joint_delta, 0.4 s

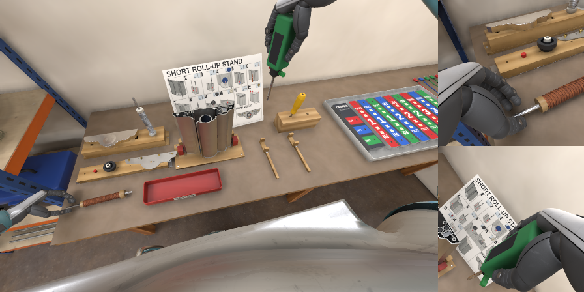R joints 94 61 -59 116 80 -87 35, 471 -253 427, 0 0 -100, 95 31 0, 36, tips 15 20 124, 24 71 125, 7 71 125. L joints 29 74 -69 66 163 -36 -60, 381 475 21, -8 -52 -85, -100 4 7, 19, tips 15 -31 124, 24 -63 125, 6 -67 125. Torso joints 360. Base. Camera 119 -17 623, 53 -13 -84, -24 -97 0

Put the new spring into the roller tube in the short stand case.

R501499500499500499500485t501531491i498484495m499484494 L462557582608384546589499t500500500i500499500m501500501 B500500500
